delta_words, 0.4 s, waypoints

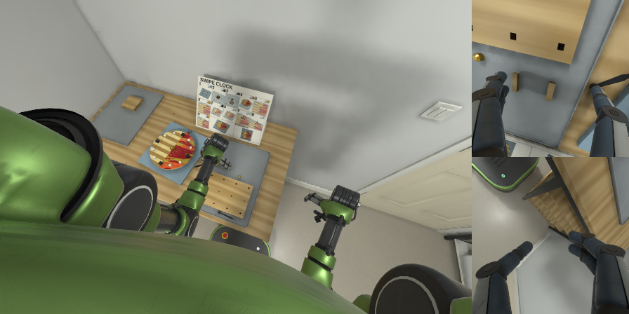R 357 850 182, -25 91 35, -52 -42 74, 56, tips 0 -37 145, 12 36 147, -12 36 147. L -109 892 413, 16 99 -4, -96 17 24, 126, tips 0 75 145, 12 -75 147, -12 -74 147. Base. Camera 1776, 0 89 46, 100 0 0

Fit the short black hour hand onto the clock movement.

R right 0 tipaway 1 close 1t500500500i500500500 L left 16 down 1 near 32 tipaway 0t500499500i500500500m500500500 B500500500
